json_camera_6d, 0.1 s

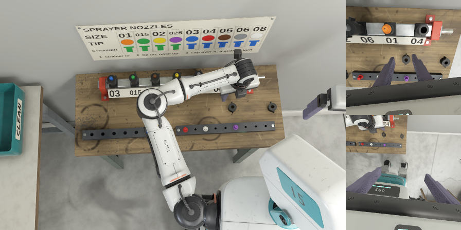R 403 1 930, 1 25 97, 100 6 -2, 128. L 216 -70 1373, 0 24 97, 98 -22 5, 50. Base. Camera 1399, -1 -25 -97
{"right": {"position": [0.403, 0.001, 0.930], "rotation": [0.061, -0.967, 0.248, 0.998, 0.057, -0.023], "gripper": 0.128}, "left": {"position": [0.216, -0.070, 1.373], "rotation": [-0.222, -0.946, 0.239, 0.975, -0.215, 0.052], "gripper": 0.050}, "base": [0.000, 0.000, 0.000]}

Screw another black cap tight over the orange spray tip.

{"right": {"position": [0.403, 0.001, 0.930], "rotation": [0.061, -0.967, 0.248, 0.998, 0.057, -0.023], "gripper": 0.128}, "left": {"position": [0.226, -0.044, 1.396], "rotation": [-0.261, -0.933, 0.246, 0.965, -0.254, 0.060], "gripper": 0.050}, "base": [0.000, 0.000, 0.000]}
